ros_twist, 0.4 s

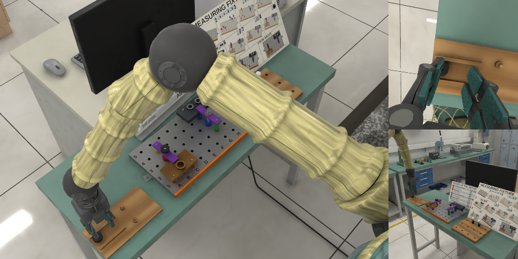R 777 -103 71, 0 0 -100, -45 -90 0, 40. Camera 274 266 1212, 28 -54 -79, -91 -42 -3

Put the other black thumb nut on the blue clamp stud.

twist: {linear: {x: 0.010, y: 0.048, z: -0.041}, angular: {x: 0.00, y: 0.00, z: 0.27}}
gripper: {position: 0.040}
